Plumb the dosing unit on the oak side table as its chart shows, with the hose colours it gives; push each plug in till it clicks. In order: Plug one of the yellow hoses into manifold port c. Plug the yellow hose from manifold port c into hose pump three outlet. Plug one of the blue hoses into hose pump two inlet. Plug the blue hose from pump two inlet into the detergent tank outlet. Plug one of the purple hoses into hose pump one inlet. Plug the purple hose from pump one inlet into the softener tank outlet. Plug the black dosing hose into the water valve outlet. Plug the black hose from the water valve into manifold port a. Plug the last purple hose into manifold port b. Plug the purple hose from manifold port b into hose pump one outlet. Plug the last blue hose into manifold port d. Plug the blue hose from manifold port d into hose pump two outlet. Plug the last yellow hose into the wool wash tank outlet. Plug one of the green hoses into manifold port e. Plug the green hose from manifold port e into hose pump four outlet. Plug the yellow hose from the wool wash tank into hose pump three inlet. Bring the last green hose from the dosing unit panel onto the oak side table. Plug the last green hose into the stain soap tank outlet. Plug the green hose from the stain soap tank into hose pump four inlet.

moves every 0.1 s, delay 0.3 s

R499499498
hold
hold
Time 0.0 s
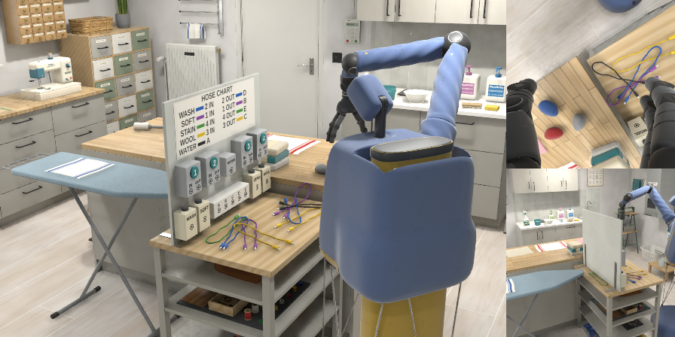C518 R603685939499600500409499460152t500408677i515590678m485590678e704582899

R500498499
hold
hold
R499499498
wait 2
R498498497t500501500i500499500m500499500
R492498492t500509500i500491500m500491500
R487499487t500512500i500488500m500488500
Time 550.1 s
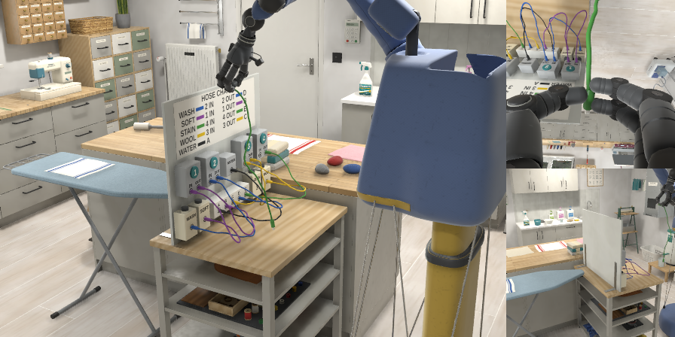C518 R477600797465591522447500415003t500485659i515508661m485512660e577495856

hold
hold
hold
hold
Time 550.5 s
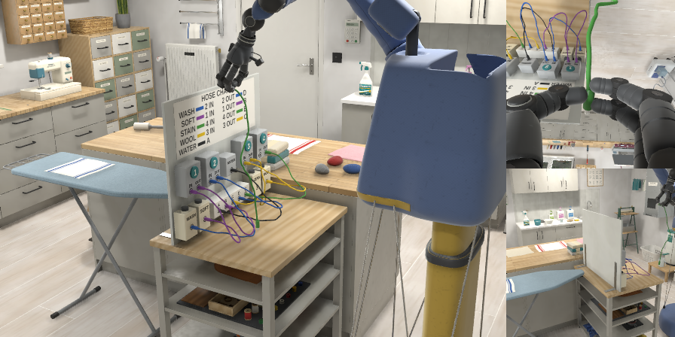C518 R477600797465591522447500415003t500485659i515508661m485512660e577495856

hold
hold
hold
hold
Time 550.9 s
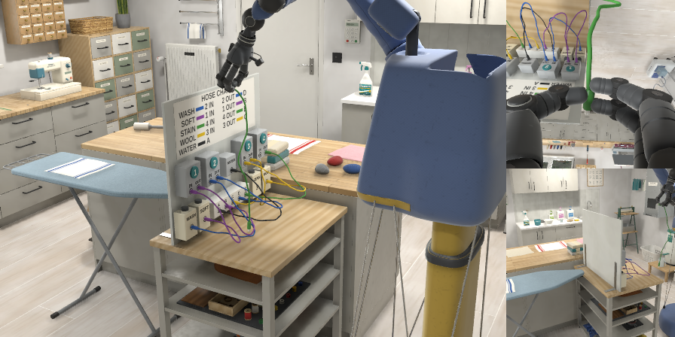C518 R477600797465591522447500415002t500485659i515508661m485511660e577495856

hold
hold
hold
hold
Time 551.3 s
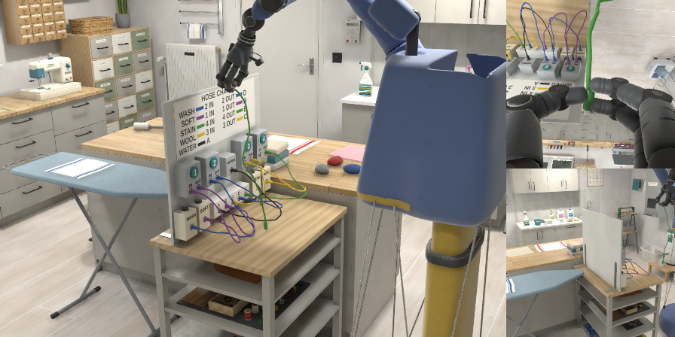C518 R477600797465591522447500415002t500485659i515508661m485511660e577495856

hold
hold
hold
hold
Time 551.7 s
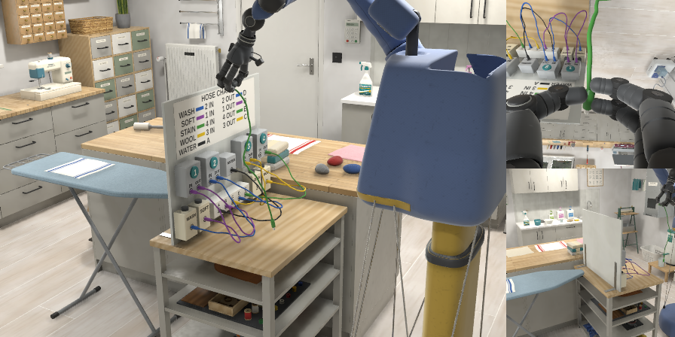C518 R477600797465591522447500415003t500484659i515508661m485512660e577495856

hold
hold
hold
hold
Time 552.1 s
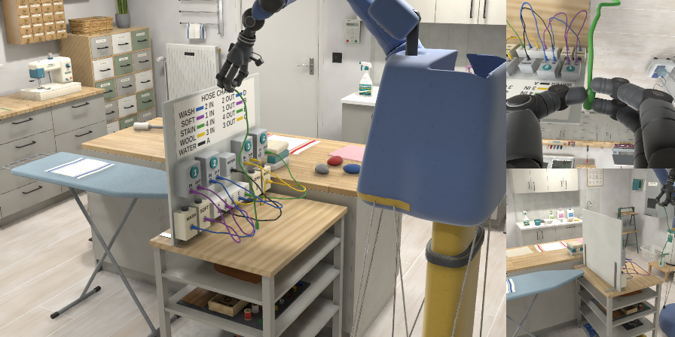C518 R477600797465591522447500415004t500484659i515509662m485513661e577495856

hold
hold
hold
hold
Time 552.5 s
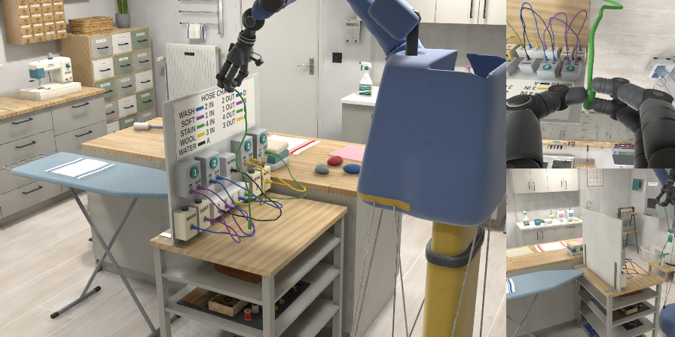C518 R477600797465591522447500415004t500484659i515509662m485513661e577495856

hold
hold
hold
hold
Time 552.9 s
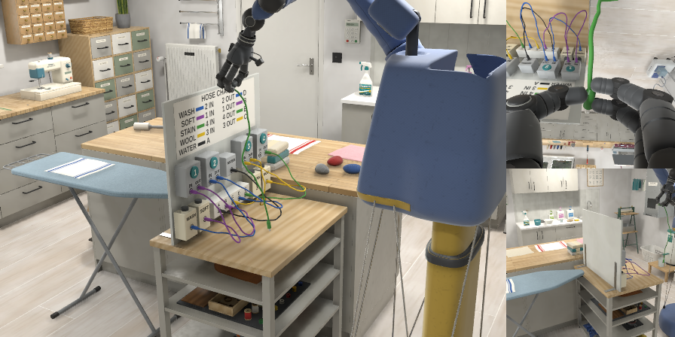C518 R477600797465591522447500415004t500484659i515509662m485513661e577495856

hold
hold
hold
hold
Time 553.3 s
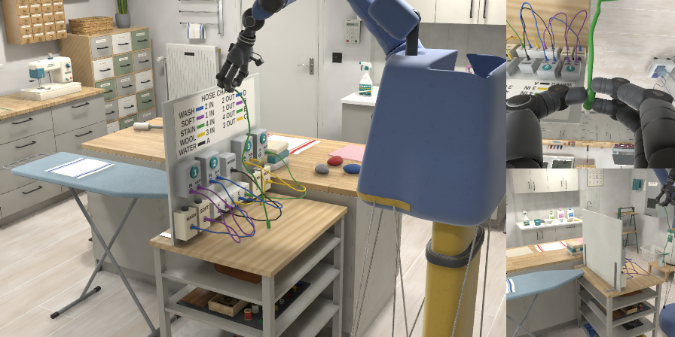C518 R477600797465591522447500415004t500484659i515509662m485513661e577495856

hold
hold
hold
hold
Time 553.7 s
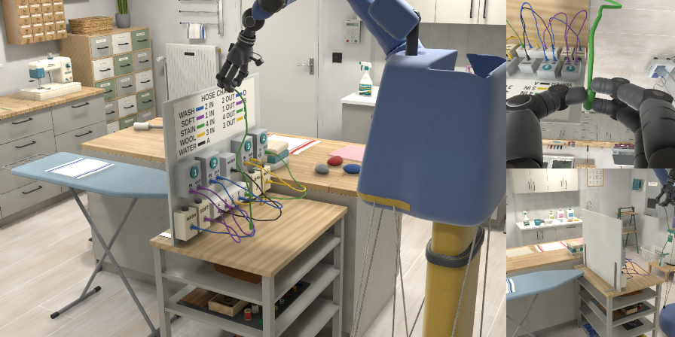C518 R477600797465591522447500415004t500484659i515509662m485513661e577495856

hold
hold
hold
hold
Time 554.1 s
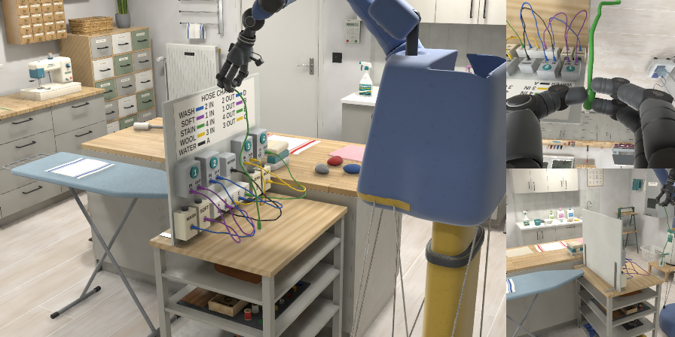C518 R477600797465591522447500415004t500484659i515509662m485513661e577495856

hold
hold
hold
hold
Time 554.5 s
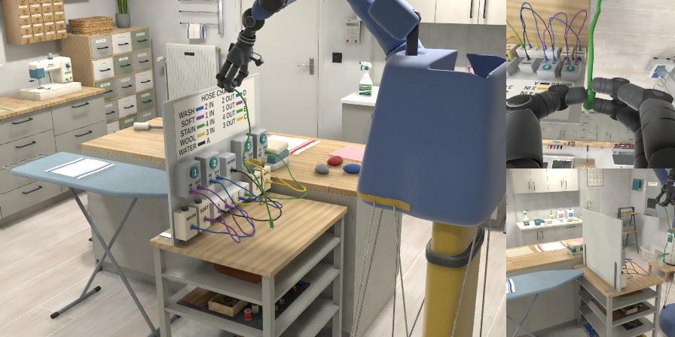C518 R477600797465591522447500415004t500484659i515509662m485513661e577495856

hold
hold
hold
hold
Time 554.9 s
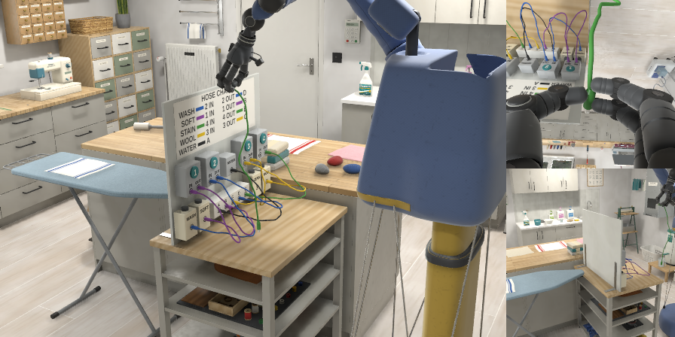C518 R477600797465591522447500415004t500484659i515509662m485513661e577495856

hold
hold
hold
hold
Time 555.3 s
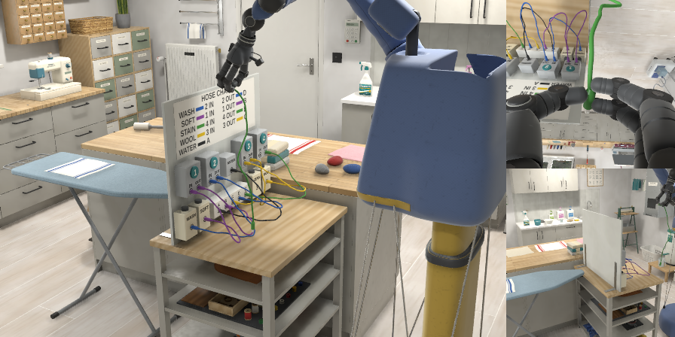C518 R477600797465591522447500415004t500484659i515509662m485513661e577495856

hold
hold
hold
hold
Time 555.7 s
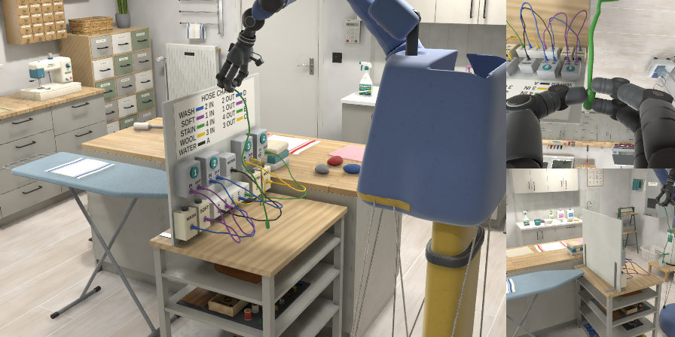C518 R477600797465591522447500415004t500484659i515509662m485513661e577495856

hold
hold
hold
hold
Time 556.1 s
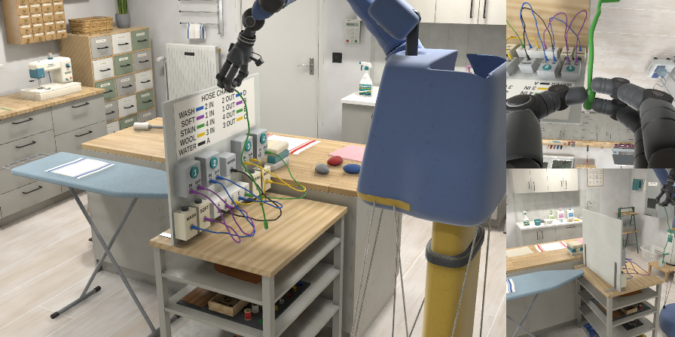C518 R477600797465591522447500415004t500484659i515509662m485513661e577495856

hold
hold
hold
hold
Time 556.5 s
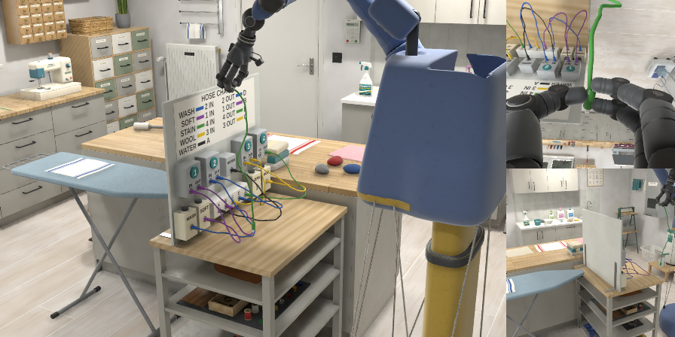C518 R477600797465591522447500415004t500484659i515509662m485513661e577495856

hold
hold
hold
hold
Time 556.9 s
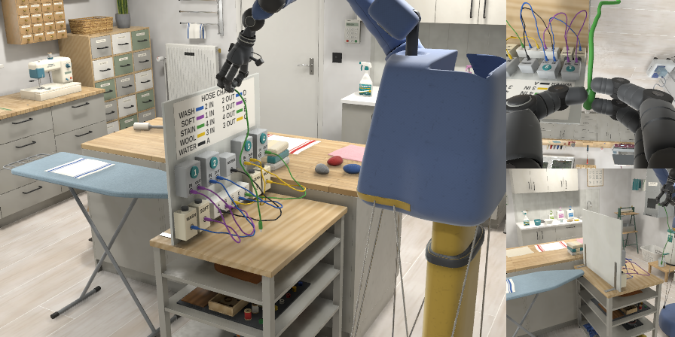C518 R477600797465591522447500415004t500484659i515509662m485513661e577495856

hold
hold
hold
hold
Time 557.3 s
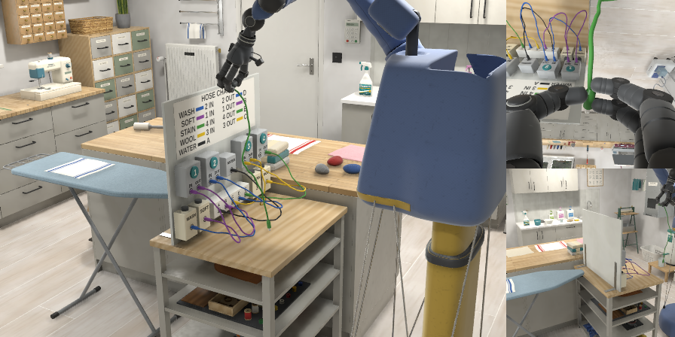C518 R477600797465591522447500415004t500484659i515509662m485513661e577495856

hold
hold
hold
hold
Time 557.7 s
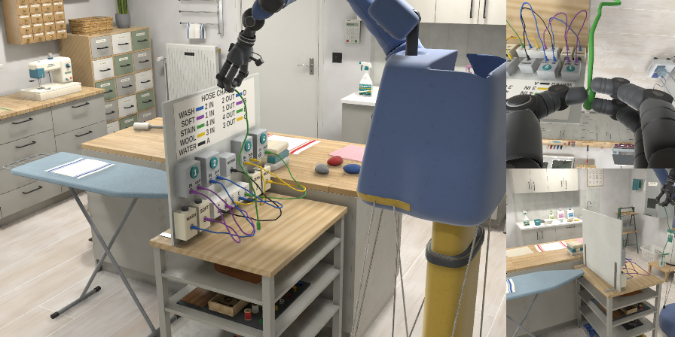C518 R477600797465591522447500415004t500484659i515509662m485513661e577495856

hold
hold
hold
hold
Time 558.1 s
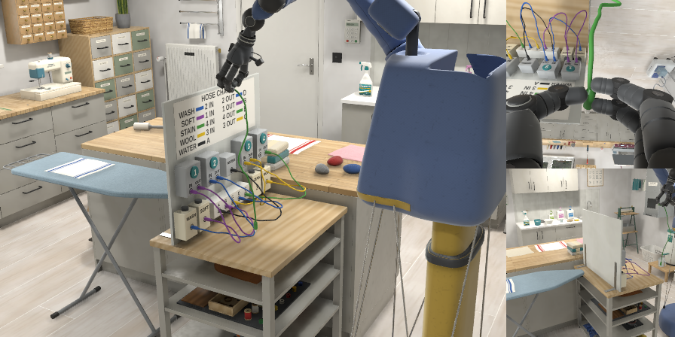C518 R477600797465591522447500415004t500484659i515509662m485513661e577495856

hold
hold
hold
hold
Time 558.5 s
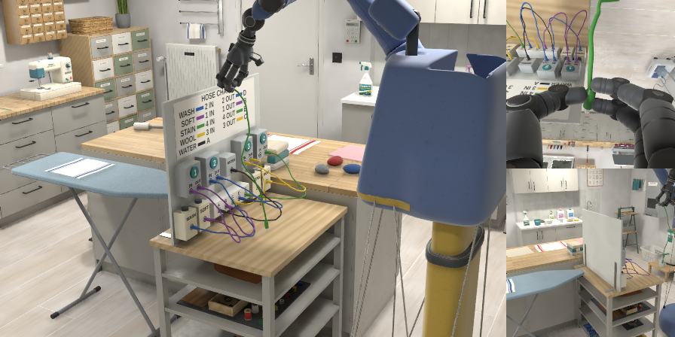C518 R477600797465591522447500415004t500484659i515509662m485513661e577495856

hold
hold
hold
hold
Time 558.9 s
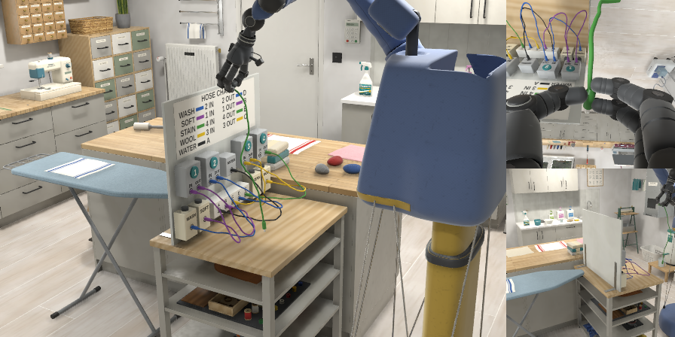C518 R477600797465591522447500415004t500484659i515509662m485513661e577495856

hold
hold
hold
R505501499500494500500
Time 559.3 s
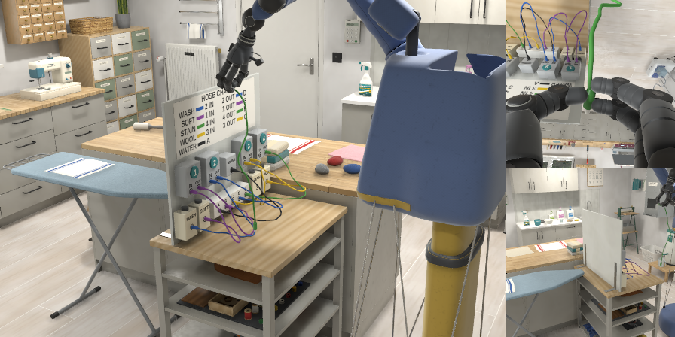C518 R477600797465591522447500415004t500484659i515509662m485513661e577495856

R509504501500487500500
R513507504500481500500t500508496m500493497
R515510505500477500500t500509495m500492496e516510538
R516511505499475500500t500510495i500490494e517513541
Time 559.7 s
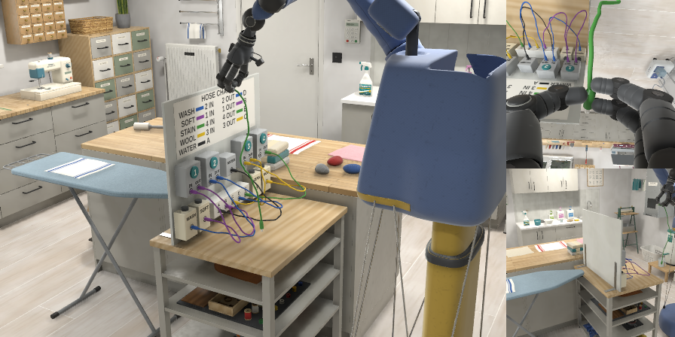C518 R478600797464591520453500412004t500484659i515509662m485513661e579496860

R516510504499474500500e517516542
R515510503500474499500e517518541
R515511503500474499500e516520539
R515511503499474499500e516521539
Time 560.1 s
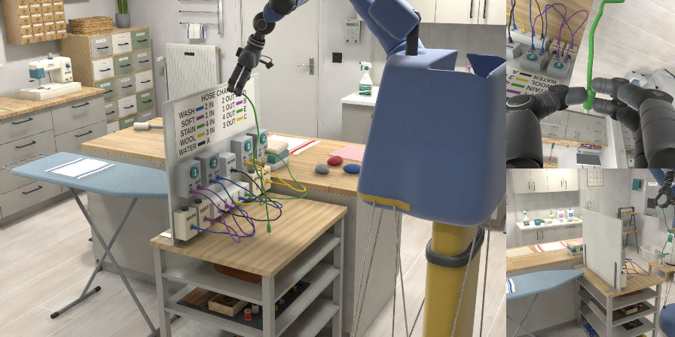C518 R484605799459591507485500401004t500484659i515509662m485513661e586500876

R515510504499474500500e516521538
R515510505499474500500e515522535
R515511505499474499500e514522532
R515511504500474499500
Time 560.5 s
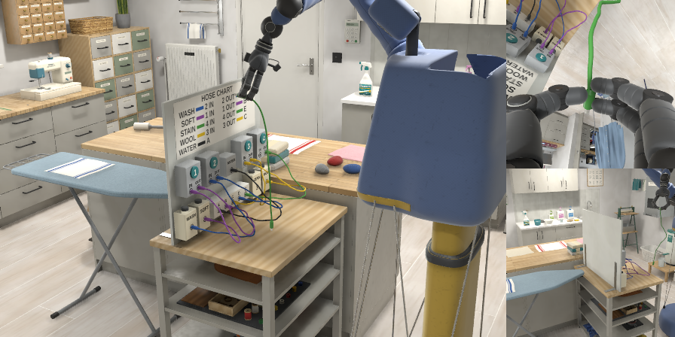C518 R490610801460591491524501403004t500485659i515509662m485513661e593508891

R514511503500475500500
R514510503499475500500
R514510504500474499500
R514510504500474499500e508514515
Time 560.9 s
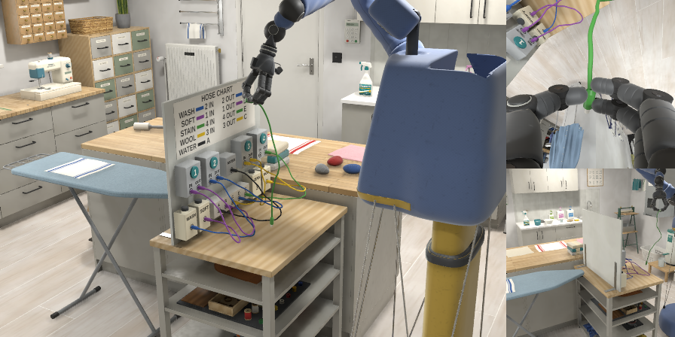C518 R496615804467591477559501419004t500485659i515509662m485513661e598516903

R514510503500474500500e507511512
R514511503500474500500e504510510
R514510503500475499500e500508507
R514511503500475499500e498506504
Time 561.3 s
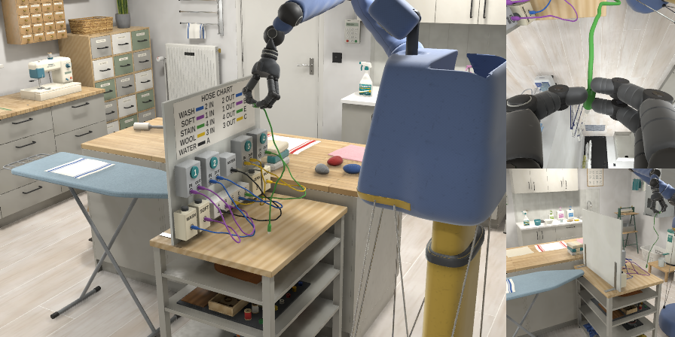C518 R502620806478591466585500447004t500485659i515509662m485513661e601522909

R514511503500474500500e497504501
R515512504500474500500e495502498
R516516505500475499500e494500497
R519526508501480499500
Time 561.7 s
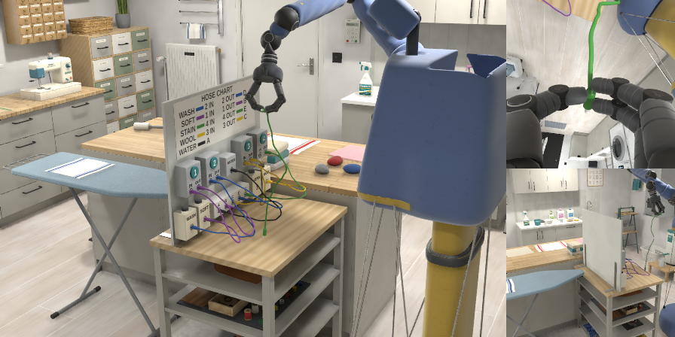C518 R509625808493591460598500483004t500485659i515509662m485513661e601524910

R522537512501486500500
R523544515501495500500
R522547517501504500500e506523519
R520547517502509500500e508524520
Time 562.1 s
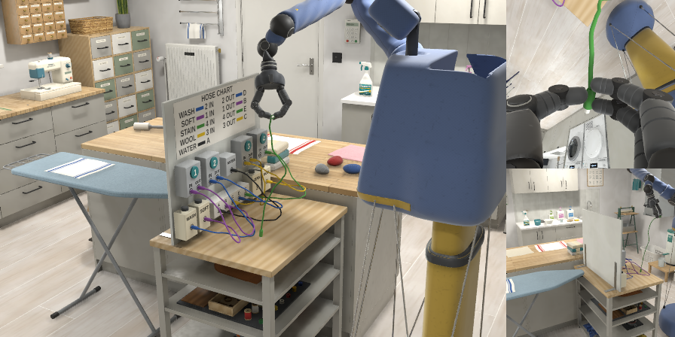C518 R516635812506592460599500516004t500485659i515509662m485513661e599526911

R519547515502512500500e509528521
R518547514502513500500e510530522
R518547515502513500500e511531522
R518547516502513500500e511532521
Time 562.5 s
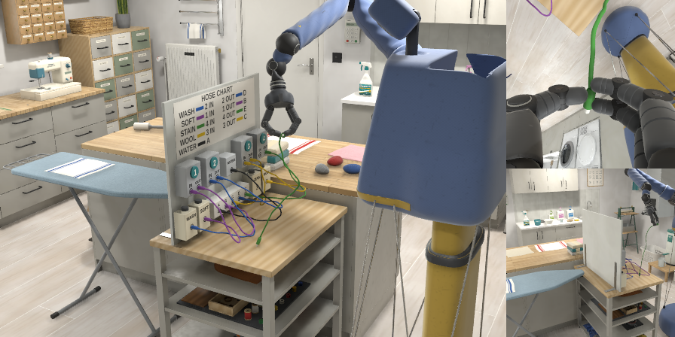C518 R525656820504592461600500510004t500485659i515509662m485513661e602536920

R518547516502514500500e512533520
R518547516502513500500e512534520
R518547516502513500500e513534519
R518547515502513500500e513534518
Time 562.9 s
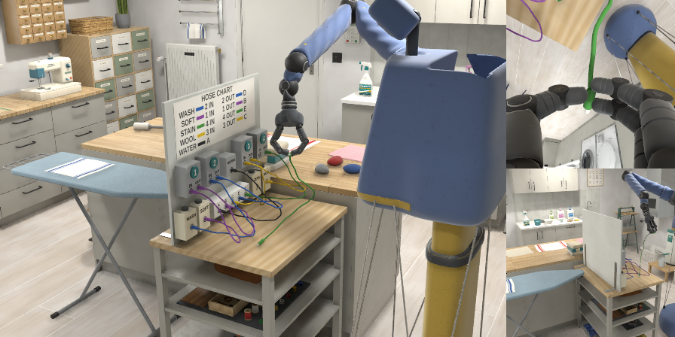C518 R532677827497593462600499490004t500485659i515509662m485513661e606550928

R517547515502513500500e512535516
R513548515503511500500e504533511
R508549514505508499500e493531506
R502549512507505498500e480528500
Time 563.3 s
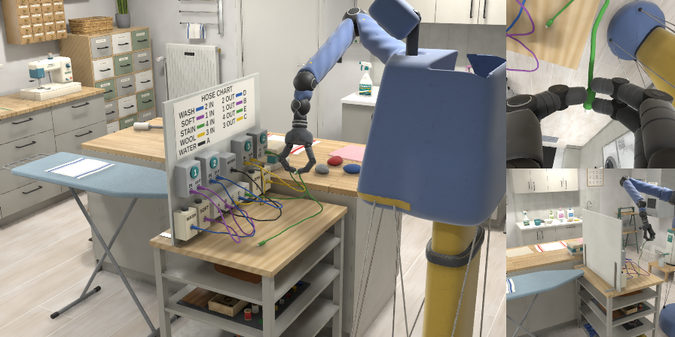C518 R539696834491593465596499473004t500485659i515509662m485513661e609561934

R497547510508502498500
R496538507508501498500e477529497
R497527505506500498500e488530501
R499513502e497519502
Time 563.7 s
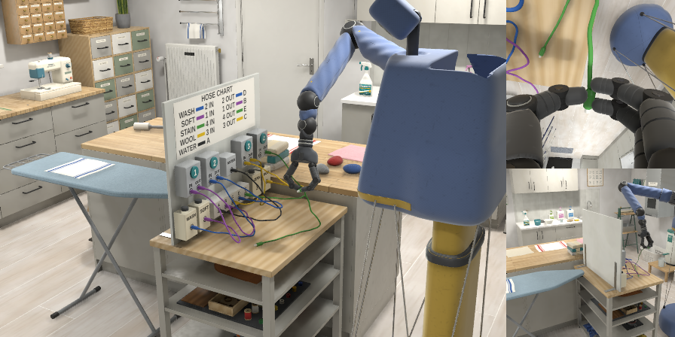C518 R542720842489596473592499461004t500485659i515509662m485513661e601577935

Rt500508496i500492495m500494497e500506501
hold
hold
R500499498501500500500
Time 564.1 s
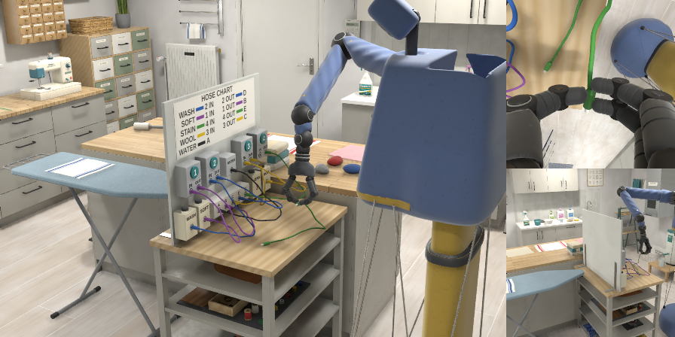C518 R541730844492597478592499461004t500484659i515509662m485513661e598585935

R500499499
hold
hold
hold
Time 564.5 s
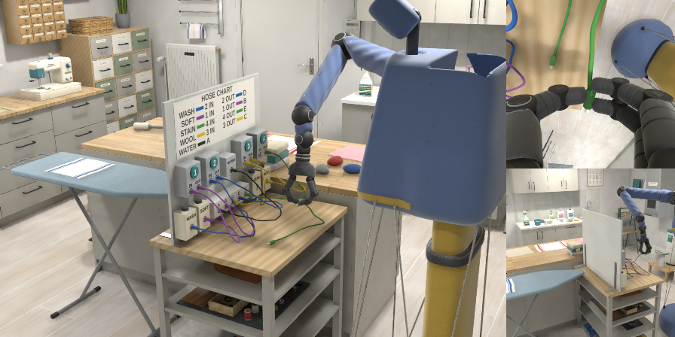C518 R541730844492597479592500461004t500484659i515509662m485513661e597584935

hold
hold
hold
hold
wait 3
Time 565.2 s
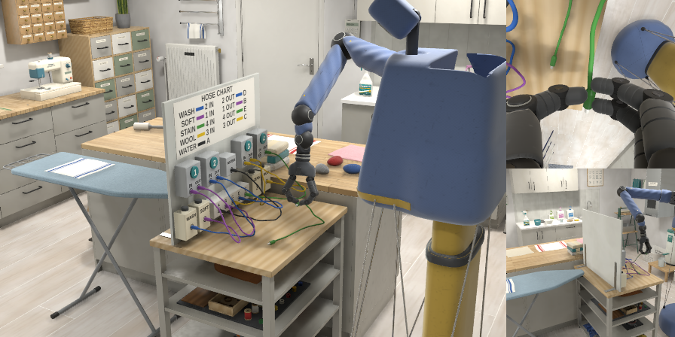C518 R541730844492597479592500461004t500484659i515509662m485513661e597584935

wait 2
R490505498501499500500e498515501
R478512498502497500500e493529501
R468519499502495500500e486540497
R464524500503494500500m500493497e478535492
R472534503503496499500e475529489
R487540507503499499500t500509495i500491494m500492496
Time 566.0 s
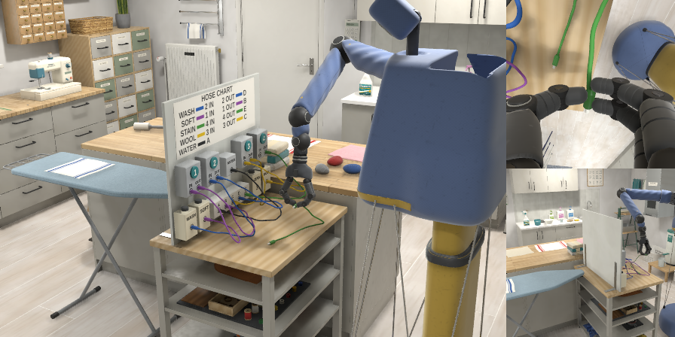C518 R535734844492598480593500464004t500484659i515509662m485513661e593594934

R506540512503502499500t500510494i500490494
R522539515503504499500m500491495
R525536513503505500500e522536509
R520534510502504500500e523539508
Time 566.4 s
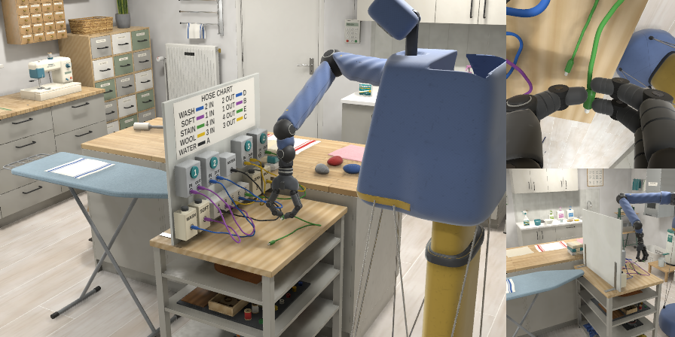C518 R525749847496599484595499468004t500484659i515509662m485513661e586606931

R511529505e514529504
R504523501501501500500t500509495i500491494m500492496e504518500
R501519499t500508496i500492495m500493497e499513498
R500515498
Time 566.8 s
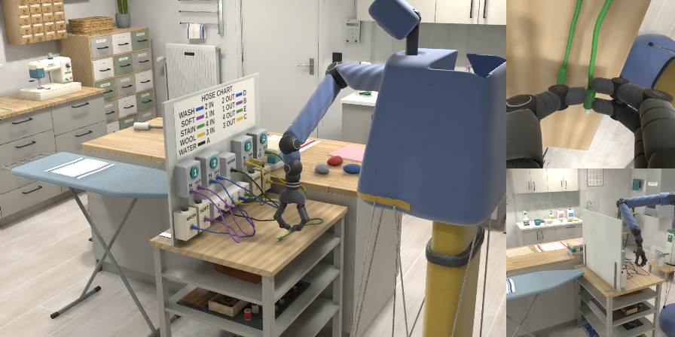C518 R534765853496599486593498463004t500484659i515509662m485513661e593620933

R500508498
hold
hold
hold
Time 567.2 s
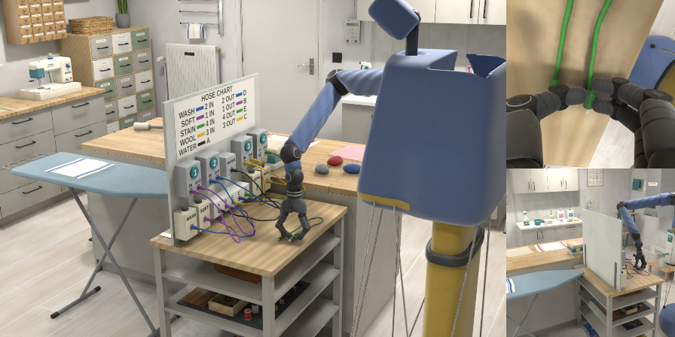C518 R535773853497599487593498462004t500484659i515509662m485513661e592625932

R500499499
hold
R500499500
hold
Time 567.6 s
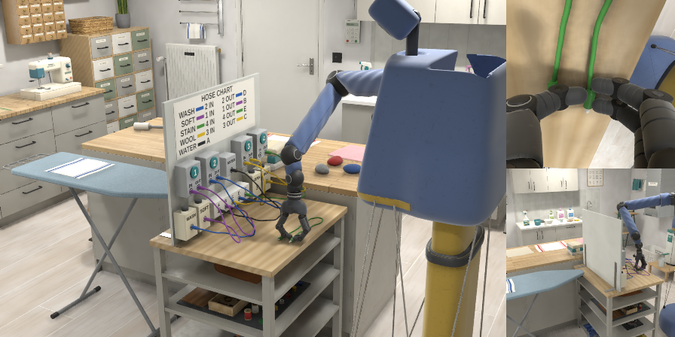C518 R535774853496599487593499462004t500484659i515509662m485513661e592625932

hold
hold
hold
hold
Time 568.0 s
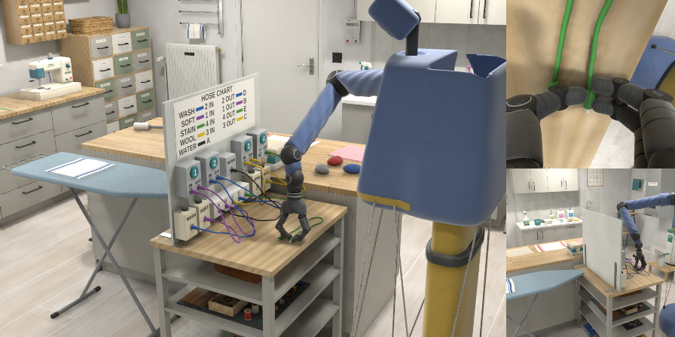C518 R535774853496599487593499462004t500484659i515509662m485513661e592625932

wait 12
R502499499m500494497
R503500498t500503497i500499497m500499498
R503500497t500492500i500512498m500510499
R503500497t500483501i500521498m500516499
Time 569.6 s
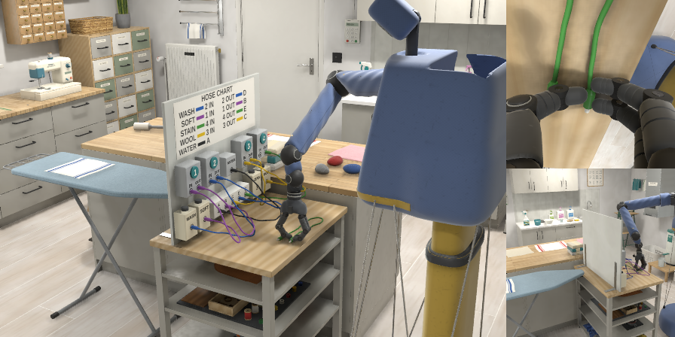C518 R535774853496599487593499462004t500484659i515509662m485513661e592625933

Rt500482500i500522499m500517500
Ri500515500m500513500
Rt500495499i500506500
Rm500503500
